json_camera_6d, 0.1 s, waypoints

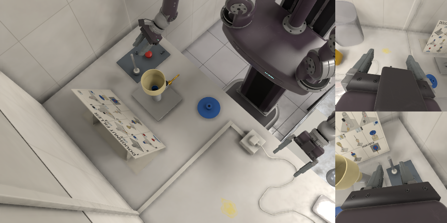R -132 -294 1478, -62 59 52, -50 -81 31, 46. L 428 182 1140, -66 66 36, -59 -75 29, 94. Base. Camera 1506, -4 -32 -95
{"right": {"position": [-0.132, -0.294, 1.478], "rotation": [-0.605, 0.070, -0.793, -0.503, -0.806, 0.313], "gripper": 0.046}, "left": {"position": [0.428, 0.182, 1.140], "rotation": [-0.460, 0.025, -0.888, -0.593, -0.753, 0.286], "gripper": 0.094}, "base": [0.000, 0.000, 0.000]}

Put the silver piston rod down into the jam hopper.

{"right": {"position": [-0.134, -0.290, 1.481], "rotation": [-0.603, 0.075, -0.794, -0.506, -0.806, 0.307], "gripper": 0.046}, "left": {"position": [0.429, 0.182, 1.140], "rotation": [-0.459, 0.025, -0.888, -0.593, -0.753, 0.286], "gripper": 0.094}, "base": [-0.001, 0.001, 0.000]}
